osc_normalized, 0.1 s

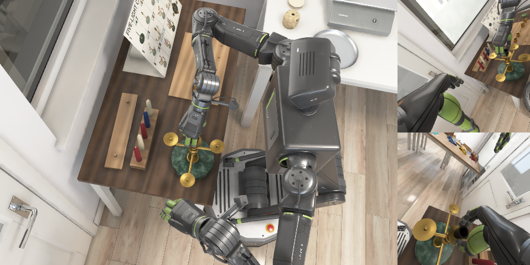R 340 10 232, 0 -1 -100, 41 91 -1, 30, tips 14 24 124, 24 69 125, 6 69 125, -10 41 57, -22 41 52. L 361 324 399, 0 0 -100, -76 64 0, 96, tips 15 12 123, 21 -106 124, 4 -106 125, -13 -107 122, -28 -104 102. Base. Camera 382 533 1448, -4 -41 -91, -100 -1 5

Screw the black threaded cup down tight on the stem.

[-0.003, -0.001, 0.004, -0.002, 0.001, 0.278, 0.18, 0.005, 0.010, 0.000, -0.006, -0.007, -0.001, 0.000, 0.000, 0.000, 0.000, -0.006, 0.026, 0.000, 0.000, 0.000, 0.000, 0.000, 0.000, 0.000, 0.000, 0.000, -1.00, 0.000, 0.000, 0.000, 0.000, 0.000, 0.000, 0.000, 0.000, 0.000, 0.000, 0.000, 0.000, 0.000, 0.000, 0.000, 0.000, 0.000, 0.000]
